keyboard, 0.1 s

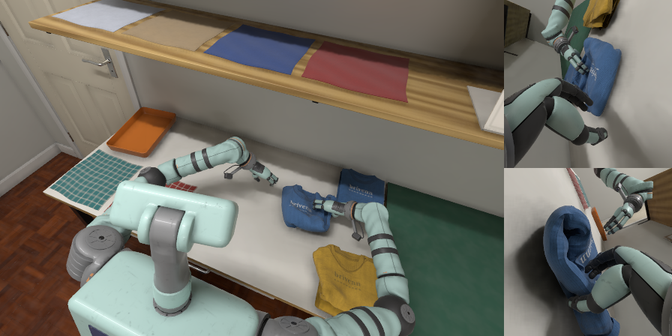R 306 814 537, -13 90 41, -88 -29 37, 44, tips 13 11 104, 17 68 105, 3 67 105. L 87 755 623, 21 94 26, -92 10 37, 41, tips 13 -12 104, 17 -66 105, 3 -66 105. Base. Camera 1641, 4 74 67, 100 -5 0

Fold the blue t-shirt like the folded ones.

R> d1 x2
